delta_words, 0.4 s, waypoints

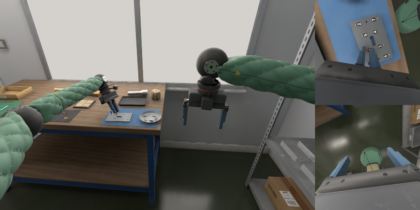R 158 321 463, 0 100 0, 98 0 -19, 110. L -269 519 885, 42 86 -28, -54 0 -84, 13. Camera 551, 0 47 88, 100 0 0

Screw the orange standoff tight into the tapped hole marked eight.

R left 1 up 1 near 1 tipaway 0 L left 2 near 2 ccw 35 tipleft 1
